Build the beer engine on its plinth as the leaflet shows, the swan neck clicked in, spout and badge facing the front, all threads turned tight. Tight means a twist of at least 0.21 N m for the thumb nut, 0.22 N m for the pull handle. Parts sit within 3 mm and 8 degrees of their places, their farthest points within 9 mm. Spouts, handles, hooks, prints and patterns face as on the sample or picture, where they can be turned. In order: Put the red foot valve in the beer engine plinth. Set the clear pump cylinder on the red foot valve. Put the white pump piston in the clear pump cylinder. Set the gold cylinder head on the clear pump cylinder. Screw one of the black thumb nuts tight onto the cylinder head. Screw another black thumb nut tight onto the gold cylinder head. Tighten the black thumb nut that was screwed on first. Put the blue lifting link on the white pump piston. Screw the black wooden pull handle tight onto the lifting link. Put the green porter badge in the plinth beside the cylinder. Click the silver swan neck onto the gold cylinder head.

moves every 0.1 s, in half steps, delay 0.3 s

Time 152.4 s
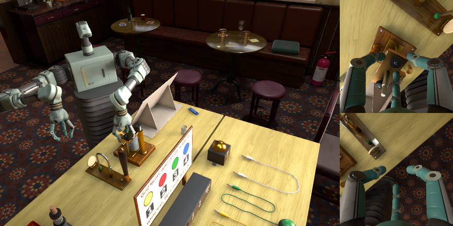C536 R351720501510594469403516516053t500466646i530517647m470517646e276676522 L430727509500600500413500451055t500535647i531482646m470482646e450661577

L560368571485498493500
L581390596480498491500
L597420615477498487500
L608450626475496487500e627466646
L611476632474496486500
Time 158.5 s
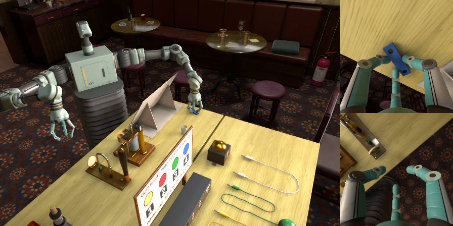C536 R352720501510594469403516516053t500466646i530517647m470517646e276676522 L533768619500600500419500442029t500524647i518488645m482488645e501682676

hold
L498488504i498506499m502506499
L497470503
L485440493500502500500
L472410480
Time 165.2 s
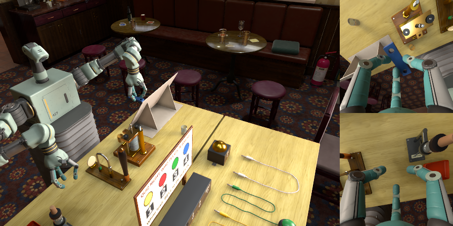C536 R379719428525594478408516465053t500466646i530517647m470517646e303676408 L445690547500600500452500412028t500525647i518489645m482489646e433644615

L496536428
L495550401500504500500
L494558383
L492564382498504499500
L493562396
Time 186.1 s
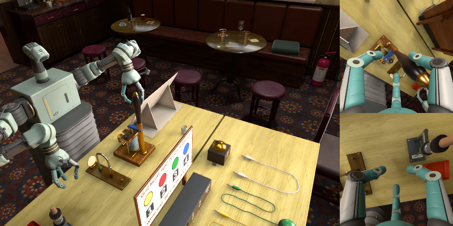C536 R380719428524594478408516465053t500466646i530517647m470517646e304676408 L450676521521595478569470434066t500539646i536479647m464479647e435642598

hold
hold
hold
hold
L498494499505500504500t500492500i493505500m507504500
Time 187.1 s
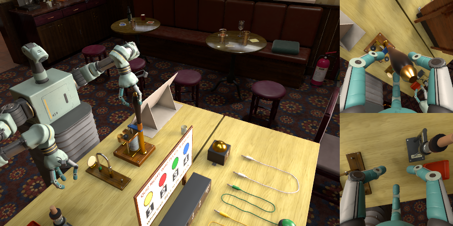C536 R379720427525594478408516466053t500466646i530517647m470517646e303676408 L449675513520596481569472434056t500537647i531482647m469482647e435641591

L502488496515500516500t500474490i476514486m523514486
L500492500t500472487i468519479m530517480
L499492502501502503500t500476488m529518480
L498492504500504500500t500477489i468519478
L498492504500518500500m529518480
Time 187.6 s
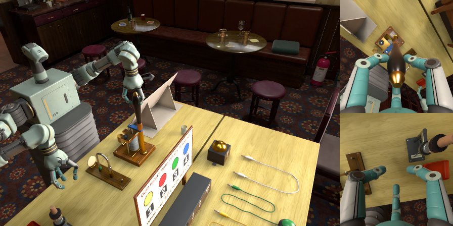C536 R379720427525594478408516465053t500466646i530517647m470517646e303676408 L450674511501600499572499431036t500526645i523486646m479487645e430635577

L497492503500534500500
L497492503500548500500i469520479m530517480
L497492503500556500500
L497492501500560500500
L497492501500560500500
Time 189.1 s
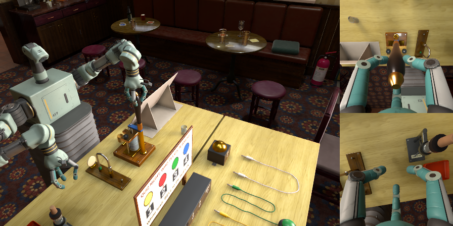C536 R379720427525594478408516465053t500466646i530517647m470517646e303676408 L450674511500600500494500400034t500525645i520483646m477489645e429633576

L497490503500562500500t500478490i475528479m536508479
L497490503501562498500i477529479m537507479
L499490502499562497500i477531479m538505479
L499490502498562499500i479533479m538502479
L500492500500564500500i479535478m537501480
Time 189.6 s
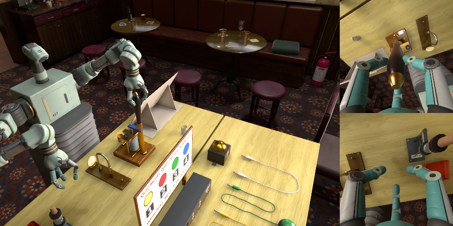C536 R379720427525594478408516465053t500466646i530517647m470517646e303676408 L450674511500600500459500409034t500525645i517481645m476492645e428632576

L500492500500564500500t499478489i480536478m537499480
L502492496501564498500t499477489i481537479m535498481
L501492494499564497500t499477489i482539478m534496482
L501492494499564497500t499477488i483540478m535495482
L499492493498566499500t499475488i485541478m532500483
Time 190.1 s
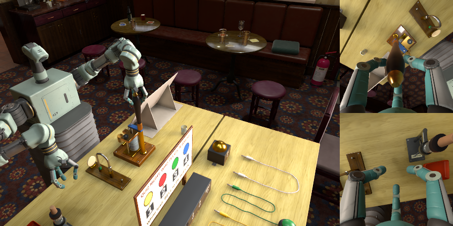C536 R379719428525594478408516465053t500466646i530517647m470517646e303676408 L450674512499600500424499435033t500525645i516478645m479495644e428631577

L494492493500566500500t500474487i480525482m517524485
L491492496501564498500i482523483m498530494
L487494499501564498500t500471486i482521484m495530496
L487494500500560500500i485521486m498531494
L485496504502544501500i489520489m502532491
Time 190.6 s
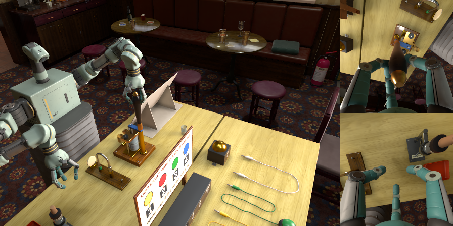C536 R379720427524594478407516465053t500466646i530517647m470517646e303676408 L452674512499600500404499471031t500530646i511482644m501480637e427630577

L485498509501526503500i492518491m506533489
L484498510t500469485i494517493m508533487
hold
Li496516494m508535486
hold
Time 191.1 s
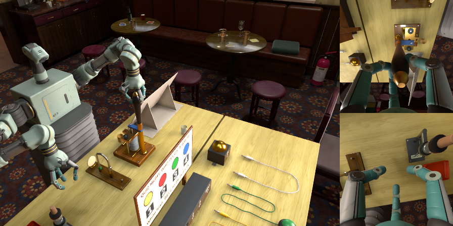C536 R379720427525594478407516466053t500466646i530517647m470517646e303676408 L452673510502600500400502505030t500531647i504483640m489482642e426629576

L495496506500500500500i497516495m507537486
hold
Lt500470486i489521488m518522486
hold
L494498508t500474489i490517490m517518488
L491498511t500489496i495507496m507508496
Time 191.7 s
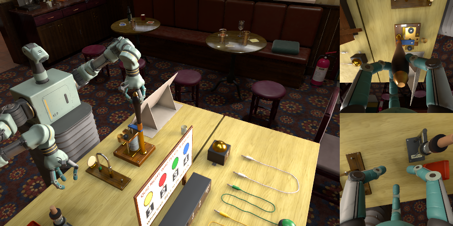C536 R379720427525594478408516466053t500466646i530517647m470517646e303676408 L452673510503600499400503506030t500531647i505484641m488483642e426629576

L487500514501502507500t500501500i501500500m499501500
L485500513t500502500i502500500m497500500
Lt500503500i502500500m496501501
L490502508t500504500i502501500m495501501
Li511498502m490501502
Lt500499500i517502503m487501503
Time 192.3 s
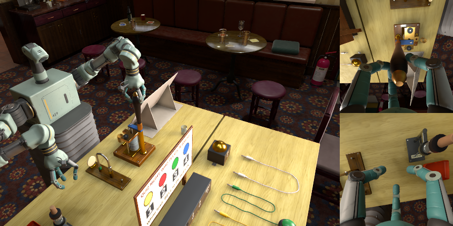C536 R379720427525594478408516465053t500466646i530517647m470517646e303676408 L451673511502600499400502507036t500532647i507480642m489479642e426629577

Lt500498500i520502504m487500503
Li515505503m490504503
Li506503502m496503501
L500500504500486500500i500503500
L498500504500470500500i498501500
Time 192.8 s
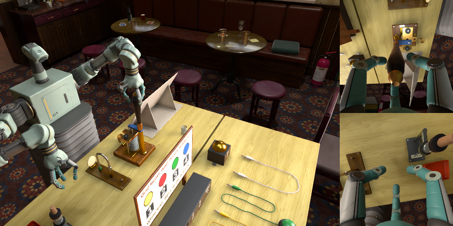C536 R379720427525594478408516465053t500466646i530517647m470517646e303676408 L450673511500600500400500507050t500534647i524479645m474480646e426629577

L498498504500438500500
L498498504500406500500
L498498504500382500500
L498498504500368500500
L498498504500364500500
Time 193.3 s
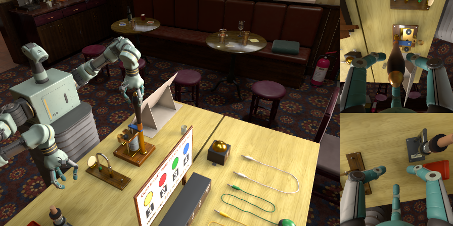C536 R379720427525594478408516465053t500466646i530517647m470517646e303676408 L450674511500600500400500498053t500534647i530483647m470482647e426629577

L498498504500364500500
L498498504500384500500
L498498504500410500500
L498498504500442500500
hold
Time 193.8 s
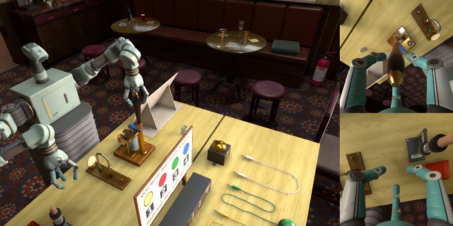C536 R379720427525594478408516465053t500466646i530517647m470517646e303676408 L450674511500600500439500421052t500534647i529483647m470482647e427630576

hold
hold
hold
hold
Lt500493500i494504500m506504500
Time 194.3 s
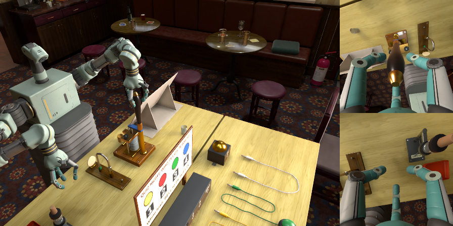C536 R379720427525594478408516465053t500466646i530517647m470517646e303676408 L450674511500600500476500403052t500534647i529483647m470482647e427631576

Lt500488500i490506500m510506500
L498498504500502500500t500497500i496503500m505503500
L498498504500506500500t500493497i490506496m509505496
L498498504500520500500t500483492i479512489m519511490
L498498504498538499500t500480491i476514487m523513488
L498496504498552499500
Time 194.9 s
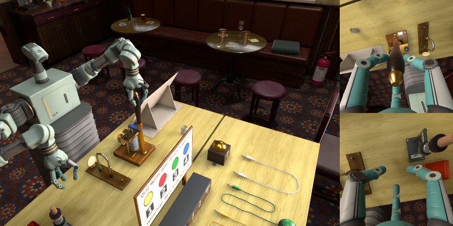C536 R379720427525594478408516466053t500466646i530517647m470517646e303676408 L450674511500600500476500403039t500527647i524486647m476486647e427631576

L498496504498560499500t500481491i477516486m524511487
L497496503500564500500t500478490i476520484m529511485
L497496503500562500500t500476488i475524482m533510482
L497494503500552500500t500475487i475527480m535508481
L498494504500540500500i476530480m535506481
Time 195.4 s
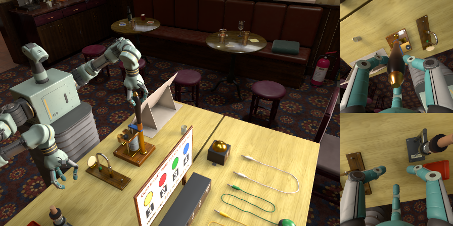C536 R379720427525594478408516465053t500466646i530517647m470517646e303676408 L451674511500600500454500411035t500525646i520483646m475491645e427630577

L498494504500530500500i478532479m535503481
L499494502500526500500i479534479m536501482
L501494503500526500500i480536479m536499482
L498498504500496500500i481537479m536497482
Lt499475487i482539479m536496483
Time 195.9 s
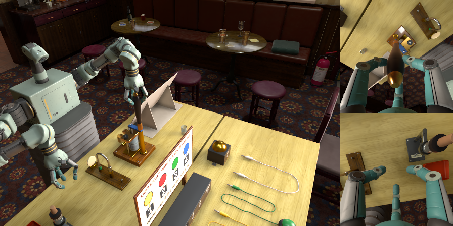C536 R379720427525594478408516466053t500466646i530517647m470517646e303676408 L450674511500600500428500430034t500524645i516479645m476497645e427630576

hold
Lt499475487i481540478m534498484
hold
L499498502t499474486i480541477m532499484
hold
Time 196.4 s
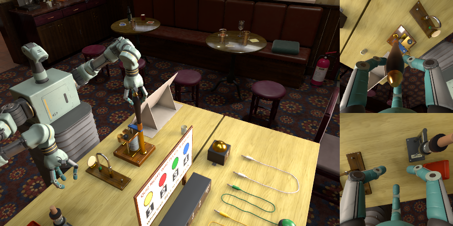C536 R379719427525594478408516465053t500466646i530517647m470517646e303676408 L450674512500600500428500431034t500524645i519479645m479492645e427630577

hold
Lt499474487i480541477m531499485
Lt499481491i482531484m523504489
L501498498t500494498i494508497m507500498
Lt500501500i500499500m499500500
Lt500502500i502499500m499499500
Lt500503500i504500500m499498500
Lt500504500i505500500m498497500
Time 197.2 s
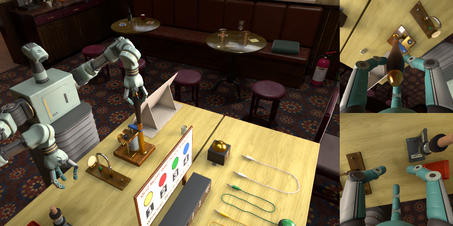C536 R379719427525594478408516465053t500466646i530517647m470517646e303676408 L450674512500600500428500431036t500526646i519479646m479490645e427630577

Lt500506500i508501500m495495500
Li506503501m494494501
Lt500504501i505503501
Lm498498501
Li501502500
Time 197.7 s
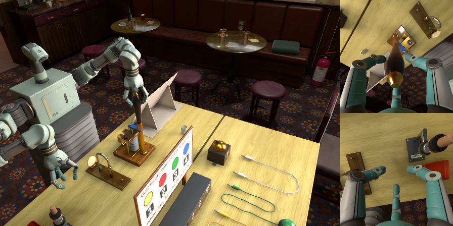C536 R379720427525594478408516466053t500466646i530517647m470517646e303676408 L450674511500600501428500431048t500532646i526479646m473485646e427630576

hold
L498494504
L498482504
L497464503498500499500
L489436500496504498500
L477420496494512495500
L456428491488524488500
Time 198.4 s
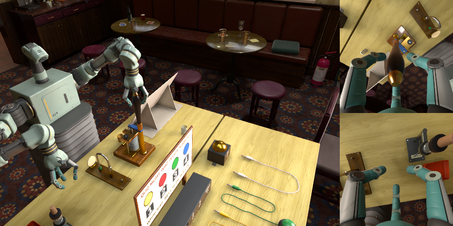C536 R379720427525594478408516466053t500466646i530517647m470517646e303676408 L450673511500600500428500431054t500535647i530482647m470482647e426630576

L432458485482534481500
L412506480478546475500
L400546474475552469500
L392578473476558470500
L387600468480560471500
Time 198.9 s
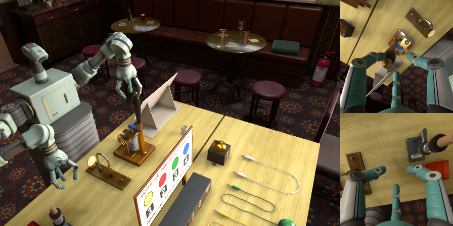C536 R379720427525594478408516465053t500466646i530517647m470517646e303676408 L443662509506600494419501441054t500535647i530483647m470482647e422623577

L387614468487560476500
L389622469495558482500
L392628471501556487500
L397630471505554489500
L401634472509552489500
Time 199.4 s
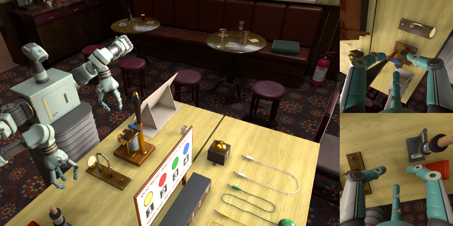C536 R379720427525594478408516465053t500466646i530517647m470517646e303676408 L423679502520595476404513475054t500535647i530483647m470482647e428630585

L402636473512550488500
L407636473517548486500
L409638474519544482500
L412636476522542481500
L417634475520540480500e461558368
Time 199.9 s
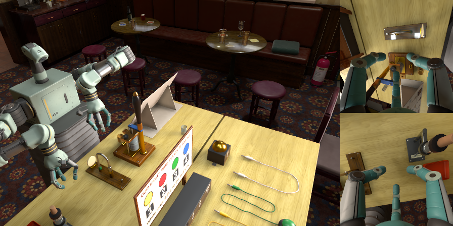C536 R379720427525594478408516466053t500466646i530517647m470517646e303676408 L404705496519595474403522511054t500535647i530483647m470482647e431640571

L426626479518536484500
L435616484517532486500
L450594488513524491500
L466570493510516493500
L482540496
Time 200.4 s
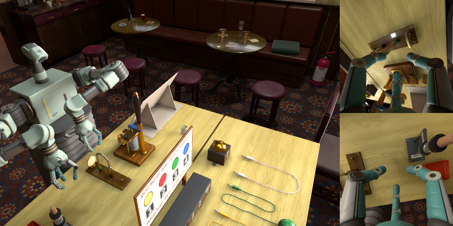C536 R379720427525594478408516466053t500466646i530517647m470517646e303676408 L388732491524595481413530540054t500535647i530483647m470482647e425649546

L491520500501504498500
hold
hold
hold
L499504502t500496500i497502500m503502500
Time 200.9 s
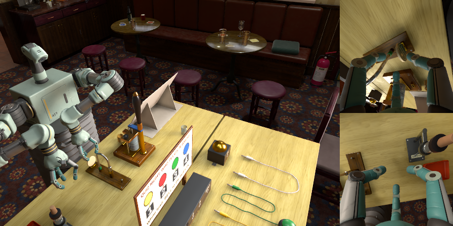C536 R379720427525594478408516465053t500466646i530517647m470517646e304676408 L382743489526595484419531549054t500535647i530483647m470482647e419657534

L501514503t500494500i496503500m505503500
L500530504t500494500i496503500
L499542506500498500500t500494500i496502500m505503500
L499542506t500494500i496502500m505503500
L500534504t500494500i496502500m505503500
L498520504t500494500i496502500m505503500
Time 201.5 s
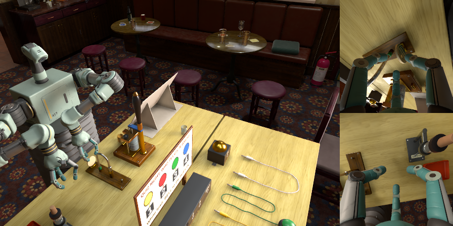C536 R379720427525594478408516465053t500466646i530517647m470517646e303676408 L382745489527595484419531549044t500529647i527485647m474485647e419658533

Lt500494500i496502500m505503500
Lt500494500i496502500m505503500
Lt500494500i496502500m505503500
Lt500494500i496503500m505503500
Lt500494500i496503500m505503500
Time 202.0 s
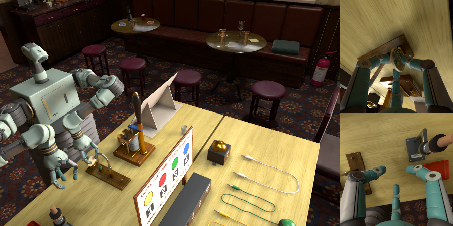C536 R379720427525594478408516466053t500466646i530517647m470517646e303676408 L382752489527595484418531549028t500520647i521488647m481489647e419663532

Lt500494500i496503500m505503500
Lt500499500i495502500m505503500
Lt500500499i495503500m501501499
Li495504500
Li495504499
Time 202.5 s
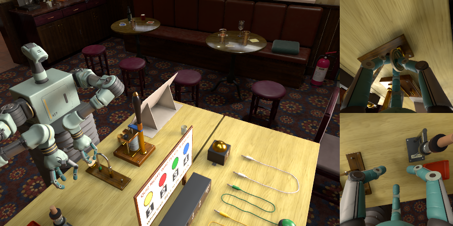C536 R379720427525594478408516465053t500466646i530517647m470517646e303676408 L382752490527595484418531549014t500512648i516491647m487492648e419663532

Li494504499
Li494504499
Li494504499
Lt500497499i497503498m502502499
Lt500494497i494505495m506504497
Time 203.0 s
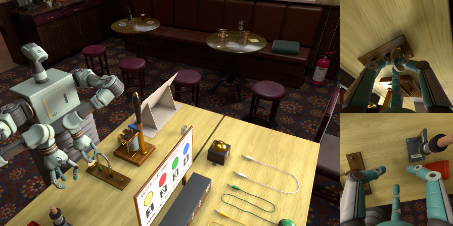C536 R379720427525594478408516466053t500466646i530517647m470517646e303676408 L382752489527595484418531549010t500513647i510494648m488492647e419663532

L501498503t500493496i493505494m507505496
Lt500493497
hold
Li495505497
hold
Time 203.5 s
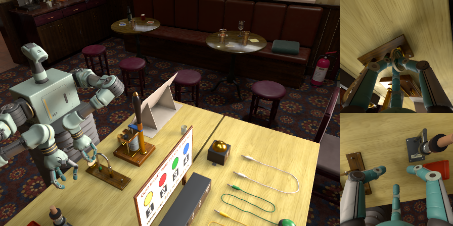C536 R379720427525594478408516465053t500466646i530517647m470517646e303676408 L382752490527595484418531549006t500513647i507494647m490494646e419663532

hold
L498482504t500491496i492507495m507505496
L500466504i491508494m508506495
L508444512501500503500
L522430525t500491495
L545418551504500506500
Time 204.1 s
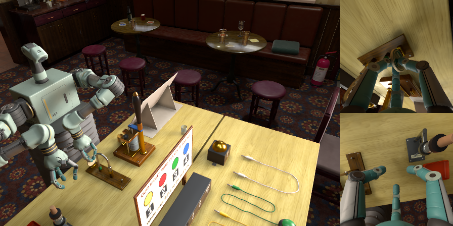C536 R379720427525594478408516465053t500466646i530517647m470517646e303676408 L382751490526595484418531549004t500512647i505494646m492494645e419663532

L570412578507500510500t500490495e565446624
L591418600509500515500
L604432615510500518500
L608458624510500518500
L612482626510500518500
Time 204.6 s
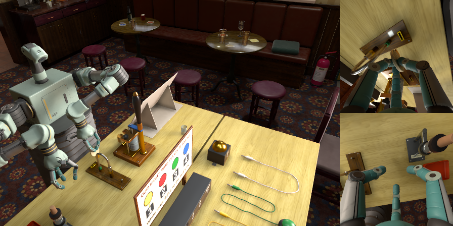C536 R379720427525594478408516465053t500466646i530517647m470517646e304676408 L388739495524596486417528549003t500513647i505495646m492495645e425653543

L605512622510500516500
L597532610509500515500
L573544586508500510500
L553548557506500507500
L535544529
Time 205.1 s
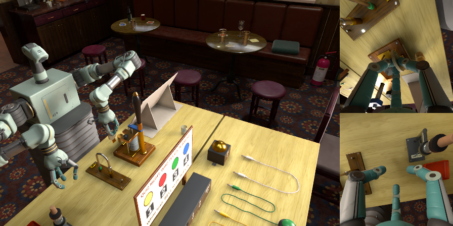C536 R379719427525594478408516465053t500466646i530517647m470517646e303676408 L411732521511599493415514551003t500512647i505495646m492495645e438650579

L524538509
L514524502
L506512501
hold
hold
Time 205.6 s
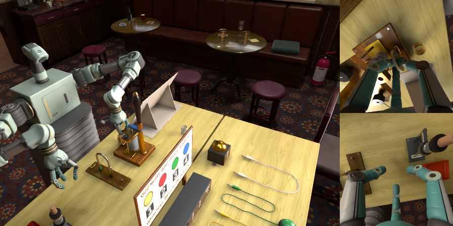C536 R379720427525594478408516466053t500466646i530517647m470517646e303676408 L421741529507600496414508551003t500513647i505495646m492495645e441657593

hold
L500498500503500503500
L501500498505500509500
L502504496506500511500
L501510498506500511500
L500516500
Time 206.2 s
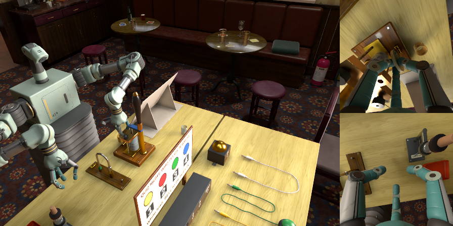C536 R379720427525594478408516465053t500466646i530517647m470517646e303676408 L421742529507600496415508551003t500513647i505495646m492495645e441658593

L499522502503500503500
L499526502
L499526502
hold
L499514502
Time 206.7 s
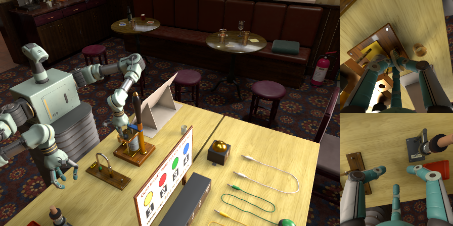C536 R379720427525594478408516465053t500466646i530517647m470517646e303676408 L421744529501600500414501551003t500512646i505495645m493495644e442661591

hold
hold
L498496504
L498488504
L498480504
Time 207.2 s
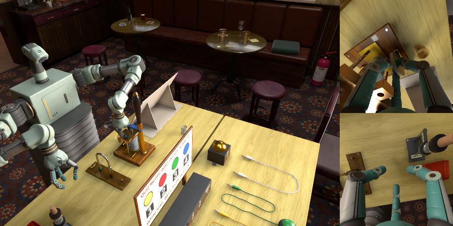C536 R379720427525594478408516466053t500466646i530517647m470517646e303676408 L422747528501600500414501551002t500512646i504495645m493495644e442662590

L499474502
L499478502500500500500
hold
hold
hold
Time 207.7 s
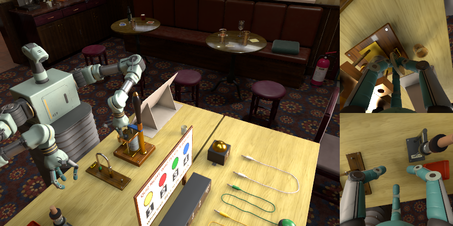C536 R379720427525594478408516465053t500466646i530517647m470517646e303676408 L421746529501600500414501551003t500512646i504495645m493495644e442661591

hold
L496500500504500502500
L494502499507500503500
L494508499509500504500
L496516500
L497522501
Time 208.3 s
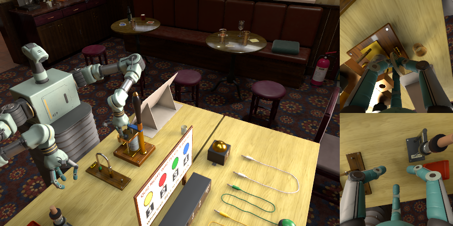C536 R379720427525594478408516466053t500466646i530517647m470517646e303676408 L422744528501600500414500551003t500512646i504495645m493495644e442660591

L497524503
L499524502
L499522502
L499516502
hold
